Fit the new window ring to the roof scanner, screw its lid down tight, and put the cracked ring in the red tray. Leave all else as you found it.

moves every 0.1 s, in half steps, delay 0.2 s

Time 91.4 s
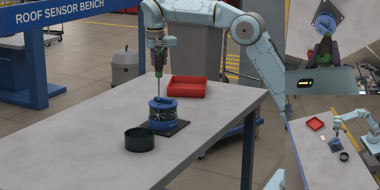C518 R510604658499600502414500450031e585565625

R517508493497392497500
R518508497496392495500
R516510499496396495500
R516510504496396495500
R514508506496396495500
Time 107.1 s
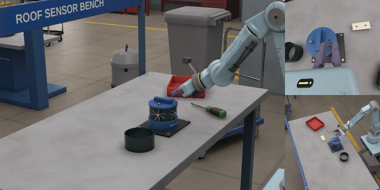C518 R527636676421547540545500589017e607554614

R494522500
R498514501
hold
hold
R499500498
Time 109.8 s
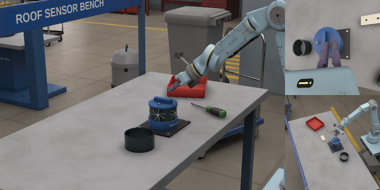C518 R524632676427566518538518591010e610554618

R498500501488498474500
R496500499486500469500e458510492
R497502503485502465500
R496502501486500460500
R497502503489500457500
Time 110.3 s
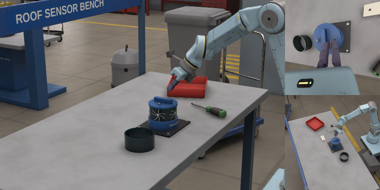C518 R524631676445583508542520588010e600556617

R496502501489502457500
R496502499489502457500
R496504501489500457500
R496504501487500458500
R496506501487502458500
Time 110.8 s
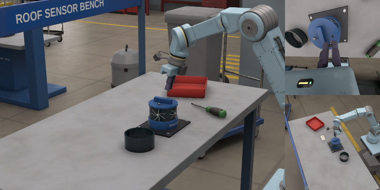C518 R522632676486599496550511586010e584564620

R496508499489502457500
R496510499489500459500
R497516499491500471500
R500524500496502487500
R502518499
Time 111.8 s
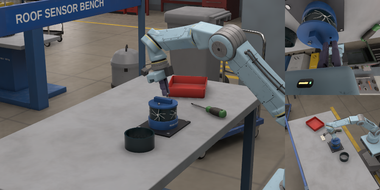C518 R521637676523596486553500585010e568578627

R497510499
R500510500
R502510499
R500510500
R500508500
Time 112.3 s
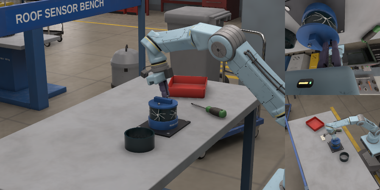C518 R521640676523596486553500585010e567578627

R500508500
R500506500
hold
hold
R500500500
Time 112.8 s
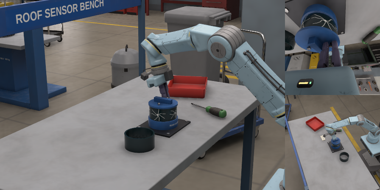C518 R521641676523596486553500585010e567579627

R500502500
R500502500500500500503
R500502500
R500500500500500500504
hold
R501496502
R501484502
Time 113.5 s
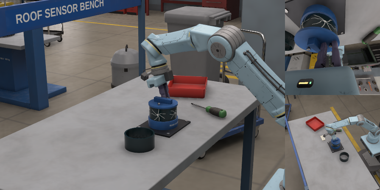C518 R521642676523596486553500585015e567579627

R501472502
R500462500504500505500
R499456498508500512503
R498462494513500523503
R497476490521500533500
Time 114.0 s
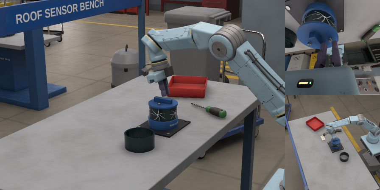C518 R521634677518598489553500585017e570575626

R496482489524500538500
R496482489524500538500
R497484490524500538500
R495484489524498538504
R495486489524498538500
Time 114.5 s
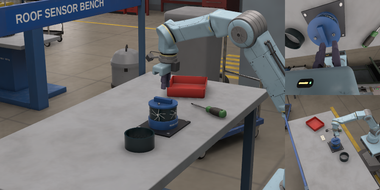C518 R520629674488599508553500585018e586561614

R495492491525500540504
R499496490525500540500
R496498489524498537500
R496500493517498528500
R499500496512500517500
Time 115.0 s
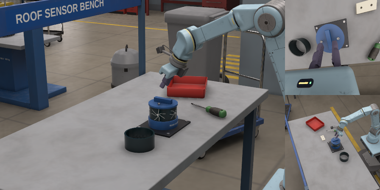C518 R520626671454584529553500585024e603554607

R500500500507500508500
hold
hold
hold
R496516501
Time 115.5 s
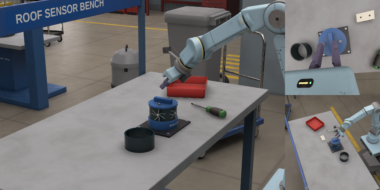C518 R519626670444575535553500585024e605553606

R491536505
R489554505
R493558504
R496548501
R497528499500500500495
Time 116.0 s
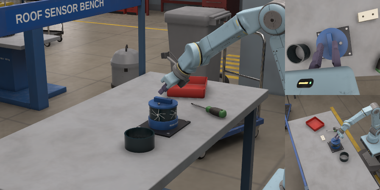C518 R518635671444575535553500585024e600555610

R499512496
R498504494
hold
R497498499
R498498501500500500481
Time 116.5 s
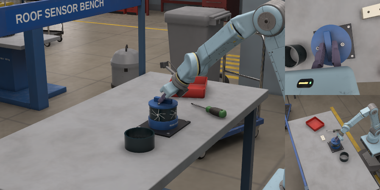C518 R517641670444575535553500585019e599556612

hold
hold
hold
hold
hold
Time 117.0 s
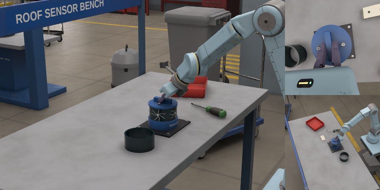C518 R517640670444575535553500585015e599556612

R500492500
R500484500
R501472497
R501456496
R504432478503490503500
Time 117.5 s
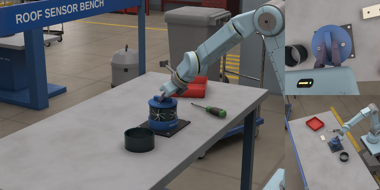C518 R517639671446577534553501585015e599556611

R506414452506476505500
R513456421500462500500
R512486396499450498500
R517492380500442500500
R517502380498442501500
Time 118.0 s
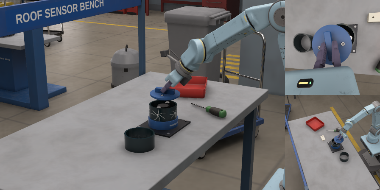C518 R519626651436576516523499597015e612551606

R515528386498446501500
R514552397500450500500
R512576417499458498500
R512590429497466499500
R509590441500472500500
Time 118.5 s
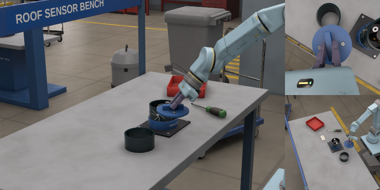C518 R523637625436576488481500598015e616550604

R510582451500476500500
R508570472
R504556492500496500500
R502540499
R500522500
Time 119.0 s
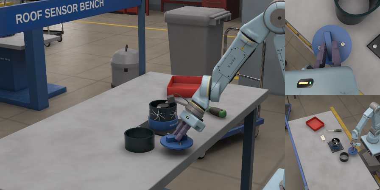C518 R524658615438575477465500594015e602554610

R502512499
R502506499
hold
R500504500
hold
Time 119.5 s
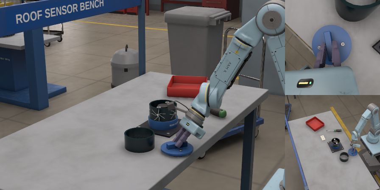C518 R524661615439575477465500594015e599555611

hold
R500500500500500500500
hold
hold
hold
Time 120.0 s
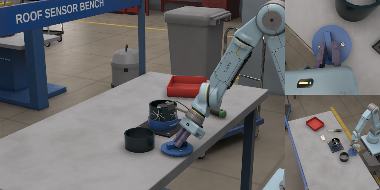C518 R524661615439575477465500594015e599555611

R500500500500500500510
R500500500500500500504
hold
hold
R500500500500500500504
R499500504
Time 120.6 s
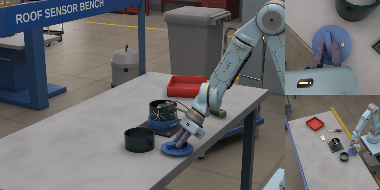C518 R524661615439575477465500594019e599555611

R498488507
R497458505
R497430509
R494420533501500502500
R488420556499502503500
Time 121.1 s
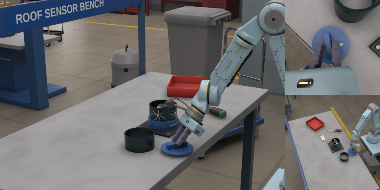C518 R524652617439575477464500593023e606553609

R482422577499504503497
R478428593499504503496
R475450610499504503500
R475472616499504504500
R473490622499504504500
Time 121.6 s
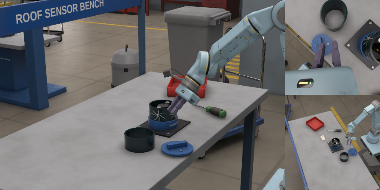C518 R520634636437574477467500594019e609553611

R473500623499504504497
R473512623499506504500
R475518621499506504500
R480516592499504504500
R488510556
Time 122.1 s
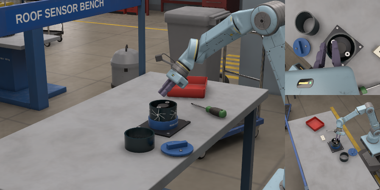C518 R513633670433572480471500596016e596561629

R493504525
hold
hold
hold
R502516499
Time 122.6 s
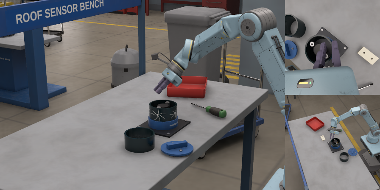C518 R510635681432570480472500596016e593565634

R502532499
R502546499
R502552499
R502544499
R500524500500500500496
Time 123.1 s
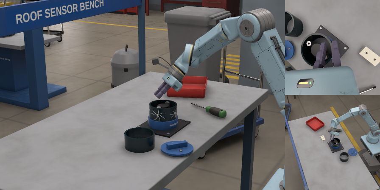C518 R511642681432570480472500596016e591567637

R501510496
R502504493
hold
hold
R500500500500500500494
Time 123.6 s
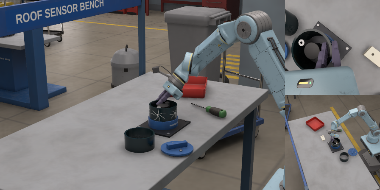C518 R511647680432570480472500596012e590567637

hold
hold
R499500498500500500497
hold
hold
